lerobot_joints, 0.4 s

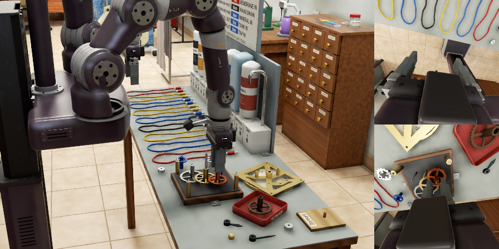R joints -12 38 33 99 0 10 15, 397 -117 88, 0 0 -100, -4 -100 0, 22. L joints 43 -5 40 122 0 23 -44, 238 356 235, 0 -1 -100, -1 -100 1, 94. Torso joints 783. Base. Camera -47 -1241 711, 27 88 -38, 96 -29 1
{"right_j1.pos": -12.0, "right_j2.pos": 37.6, "right_j3.pos": 33.1, "right_j4.pos": 98.6, "right_j5.pos": -0.2, "right_j6.pos": 10.4, "right_j7.pos": 14.7, "right_grip.pos": 23, "left_j1.pos": 43.4, "left_j2.pos": -4.7, "left_j3.pos": 39.6, "left_j4.pos": 122.2, "left_j5.pos": 0.2, "left_j6.pos": 23.3, "left_j7.pos": -44.0, "left_grip.pos": 100, "t1.pos": 782.8, "forward.pos": 0.0, "left.pos": 0.0, "turn_left.pos": 0.0}

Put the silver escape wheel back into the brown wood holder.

{"right_j1.pos": -14.8, "right_j2.pos": 30.0, "right_j3.pos": 29.5, "right_j4.pos": 101.8, "right_j5.pos": -0.1, "right_j6.pos": 18.7, "right_j7.pos": 17.4, "right_grip.pos": 23, "left_j1.pos": 43.3, "left_j2.pos": -4.6, "left_j3.pos": 39.5, "left_j4.pos": 122.1, "left_j5.pos": 0.2, "left_j6.pos": 23.3, "left_j7.pos": -44.0, "left_grip.pos": 100, "t1.pos": 782.7, "forward.pos": 0.0, "left.pos": 0.2, "turn_left.pos": 0.0}
